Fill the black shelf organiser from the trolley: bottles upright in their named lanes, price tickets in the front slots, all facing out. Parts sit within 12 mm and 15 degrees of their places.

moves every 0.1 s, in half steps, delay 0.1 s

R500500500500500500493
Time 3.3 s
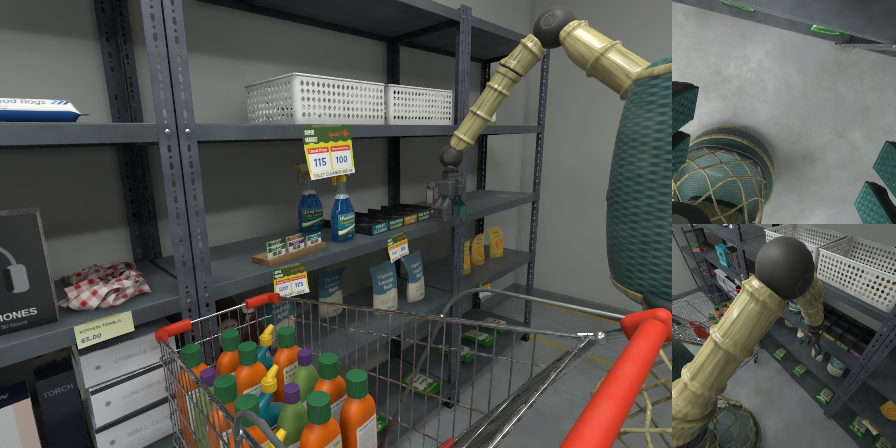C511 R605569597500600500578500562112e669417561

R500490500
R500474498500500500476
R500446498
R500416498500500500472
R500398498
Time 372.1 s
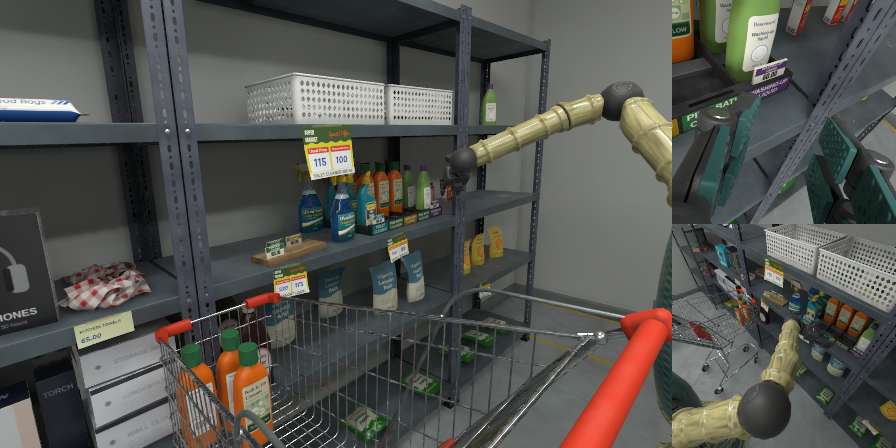C511 R610541616505547588600499495045e719473549

R485460387510468501505e550478475
R486462393508468501500e546482477
R489468411506474501500e536486482
R492478438504482500500e523492488
R493488467504490500500
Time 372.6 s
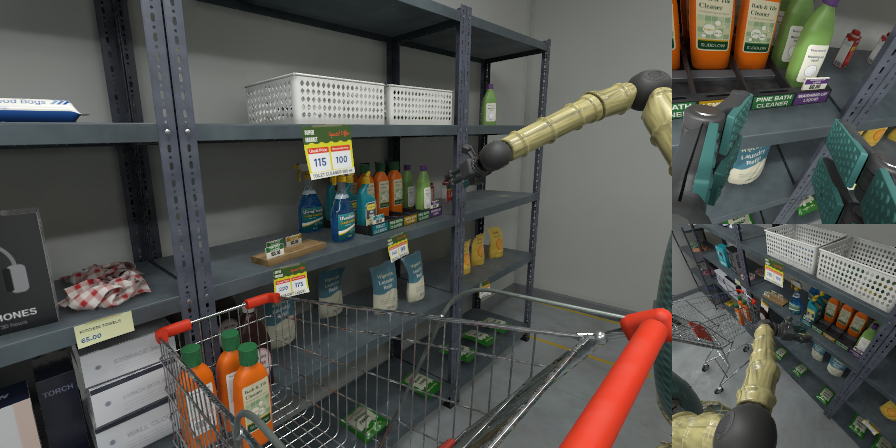C511 R608531586478539590597499524056e732467543

R495494488
hold
hold
hold
B500500502
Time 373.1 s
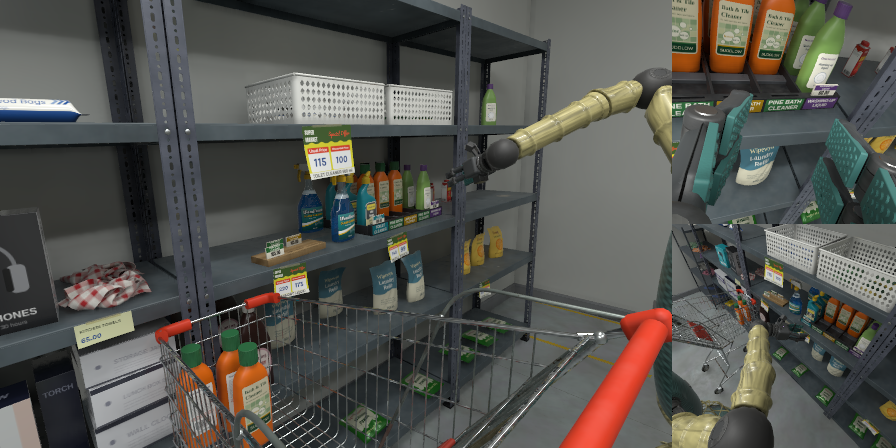C511 R607530581474537589596499528056e734466542

B500500510
B500500523
R496500498 B500500536
R494500497500498500500 B500500546
B500500555
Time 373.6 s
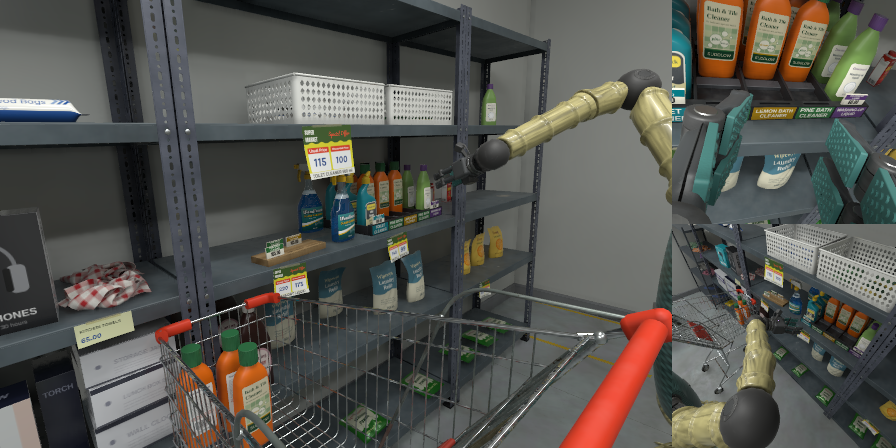C511 R591530573466537587593499537056e724466544

B500500563
R498500498 B500500569
R496500496 B500500573
B500500575
B500500575
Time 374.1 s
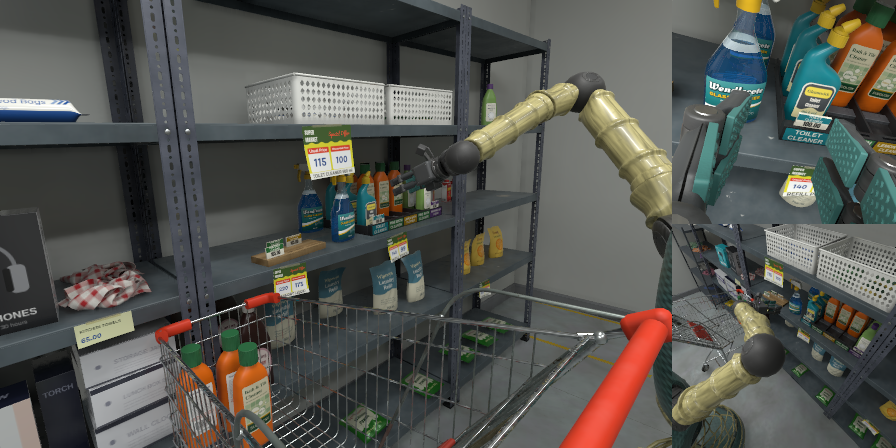C511 R548530540445537575580499560056e686466547

B500500572
B500500567
R502498500 B500500560
B500500551
B500500541
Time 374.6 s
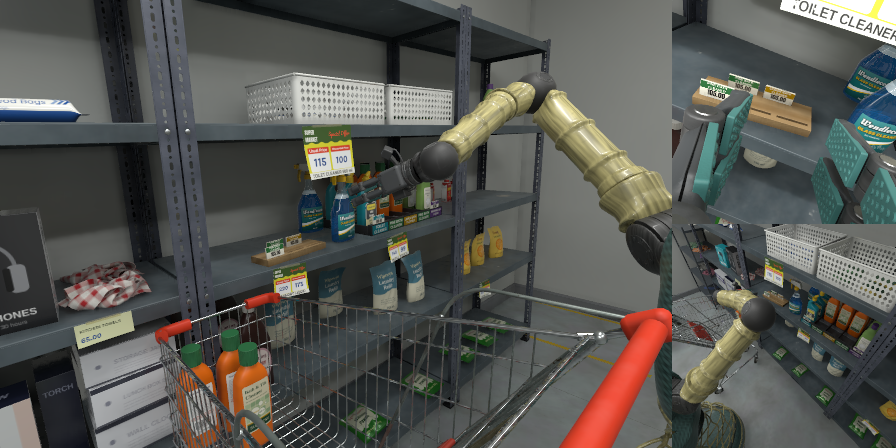C511 R516530498428537558563499578056e646466539

R502500502 B500500530
B500500518
R502498502
R504498504
hold
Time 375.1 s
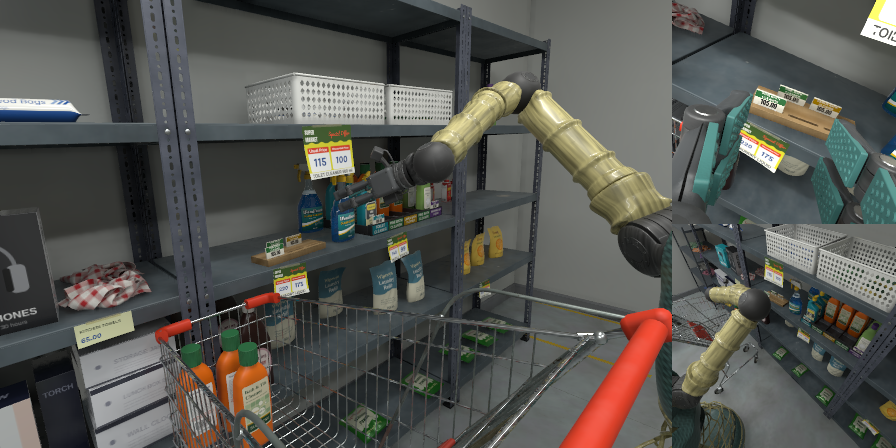C511 R508530484423537552556499583056e632466534

R500500498
hold
R500498498500502500500
hold
hold
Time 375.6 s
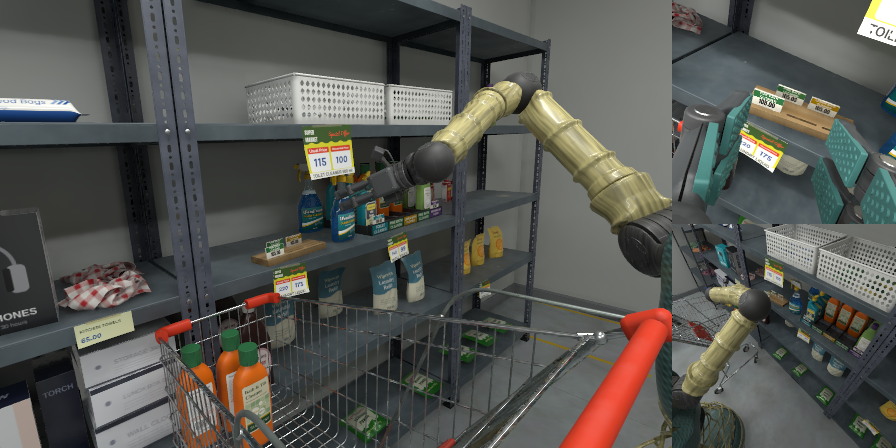C511 R509529485424537553557499582056e632466534

R489504489500504500500
R474510476500508500500
R447520455502516502500
R428528439502522504500
R416534426502526502500e373494376
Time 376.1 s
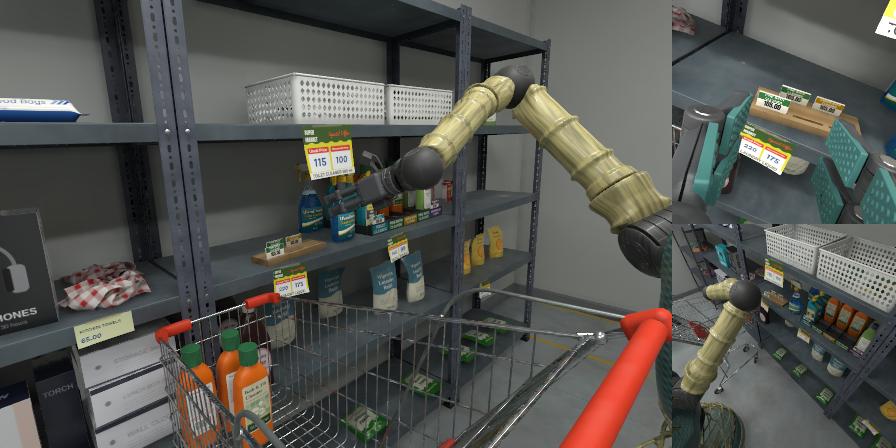C511 R500533478429536560564499577056e622463524

R414534424502528502500e373510372
R414536424502528504500e381522371
R414536422502526504500e389536372
R414534422502526502500e398548375
R414534424502526502500e404560375
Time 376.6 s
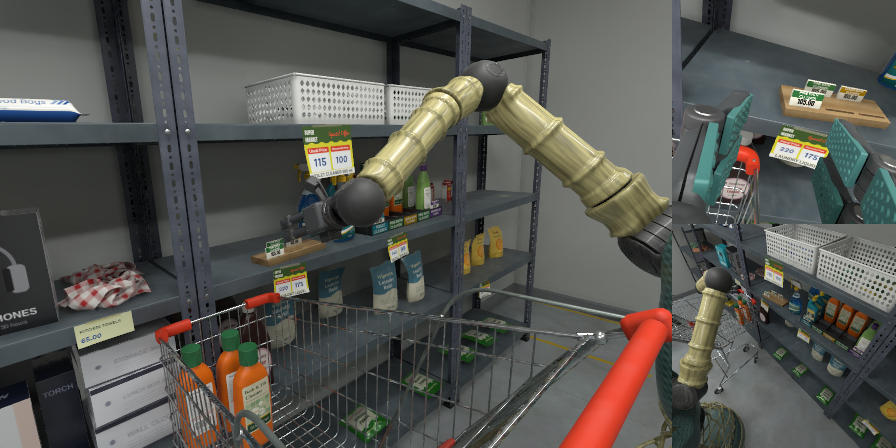C511 R476543457447534577582499557056e589467488

R414542426504526504500e408574378
R419550427504524504500e414586382
R429566434502520502500e426594395
R444582443502516502500e437600410
R464600459502510502500e449594435
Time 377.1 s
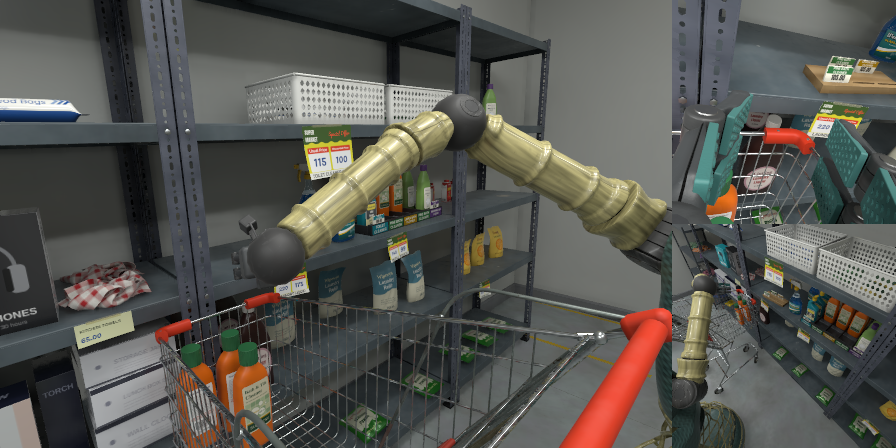C511 R455558437467532589594499535056e564489455

R481612474502506502500e462584459
R497618486e469574475
R503618490e476566484
R503606492e479562488
R503592492e483556490
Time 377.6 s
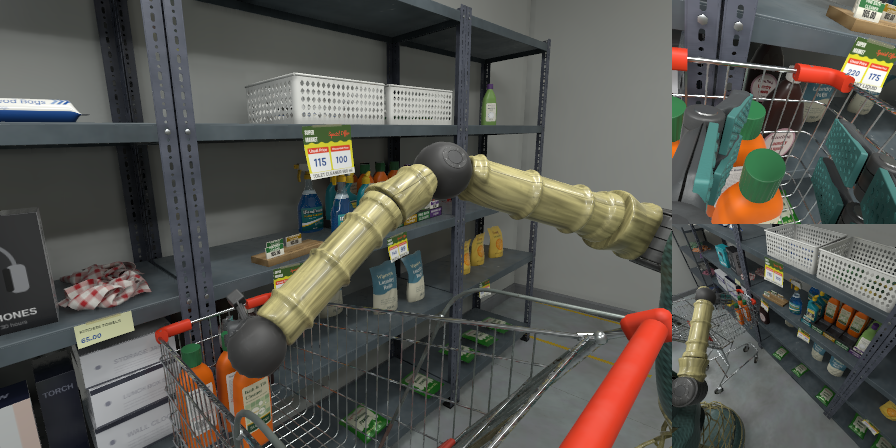C511 R451587431471531591595500531056e553512443

R503568494
R504544496
R502520498
hold
hold
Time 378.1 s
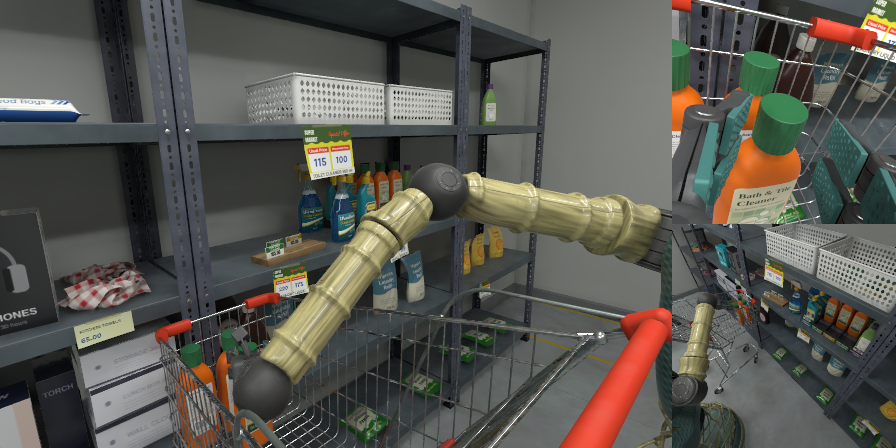C511 R452603430470531590595500531056e550522440

hold
R497504510506500501500
R490508521513500505500
R485514534519500506500
R482512542523500508500
R484510544523498508500e492534497
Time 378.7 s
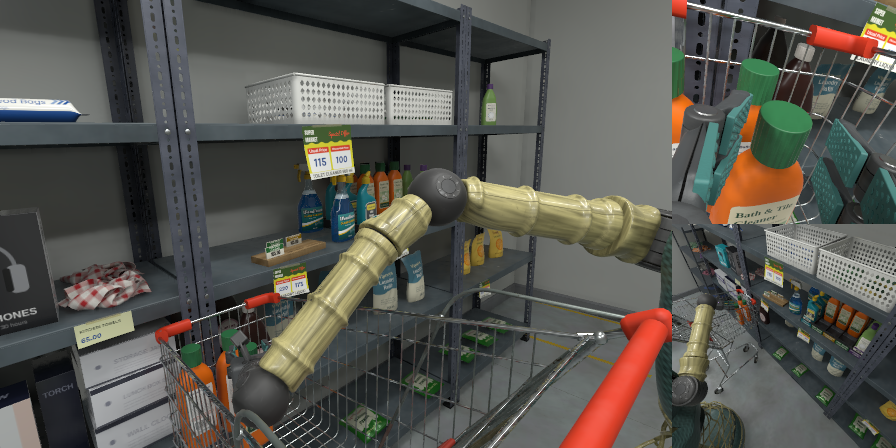C511 R450605434470522593595500531056e549526438

R486506540519498506500
R489504535513500505500
R492502525508500503500
R495500513
R498498504502500500500
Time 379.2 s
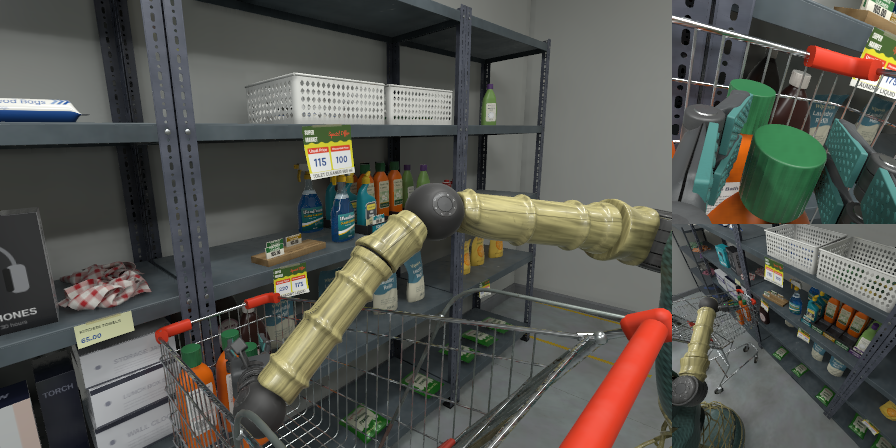C511 R446607445469506595595500532056e548532438

R502498500
R502500498500500500460
R500500498500500500460
R500498500500500500460
R500498500500500500490
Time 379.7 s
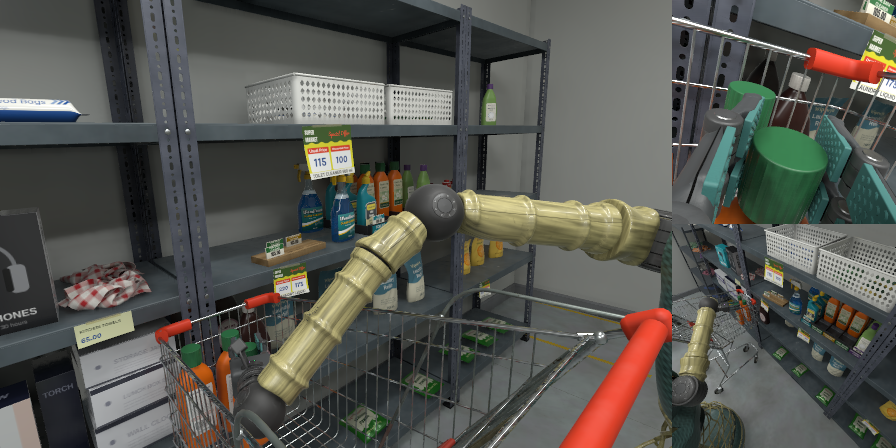C511 R446607445469505595595500532039e548533438

R500498500500500500490
R500498500500500500490
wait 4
R500482500
R500462500
R502434500e509454511
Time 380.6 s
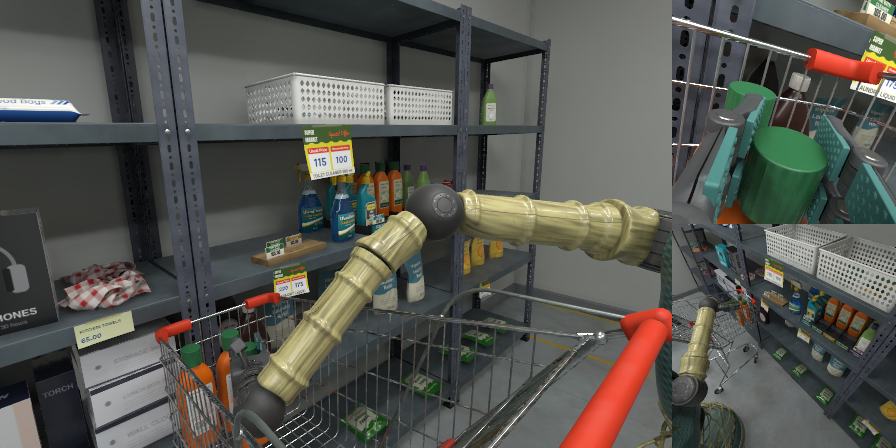C511 R446606445468505595595499532038e548532438

R502412500e511442515
R500388500e517426512
R500376500e523420512
R502370500e525422512
R502370500e529422509
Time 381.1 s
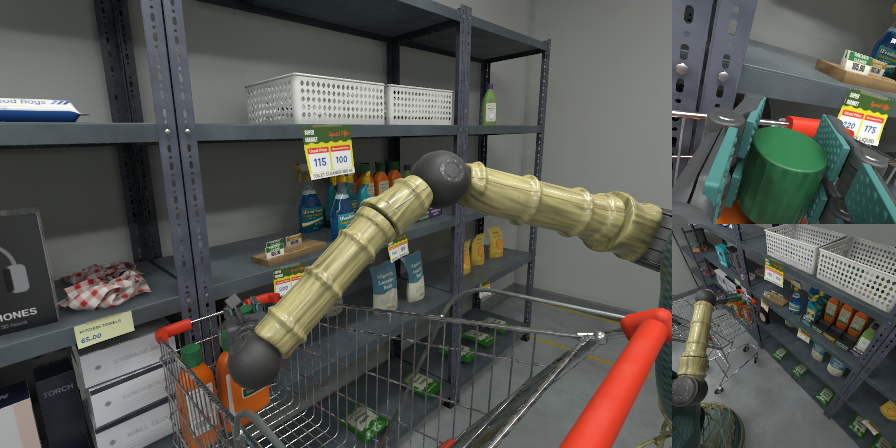C511 R446585445468505595595500532038e552514441

R500372500e529428505
R500370498e531434505
R502372498e530438503
R502372500e530440503
R502370502e532442503
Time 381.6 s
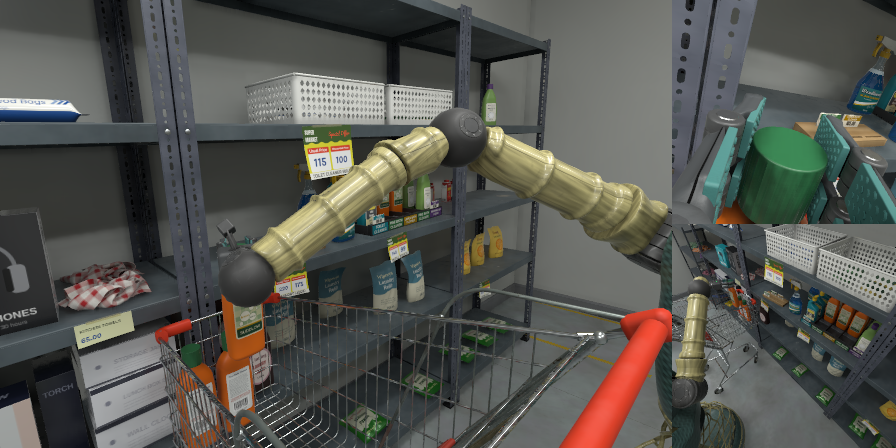C511 R446546445468505595595500532038e561495443

R508374503500496500500e537438510
R532384515500486500500e558414539
R557400533500476502500e581392571
R577434545500468500500e596390597
R585468550500464498500e601402611
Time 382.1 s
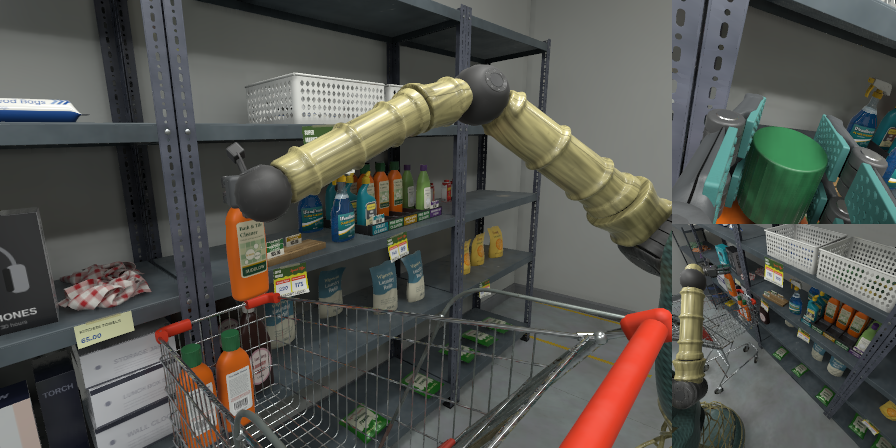C511 R452514449459505591591500541038e575473452

R591488551500460498500e610418622
R602492556498456500500e622432637
R610492560498454500500e629450646
R608494558498456498500e633472652
R600498555500456498500
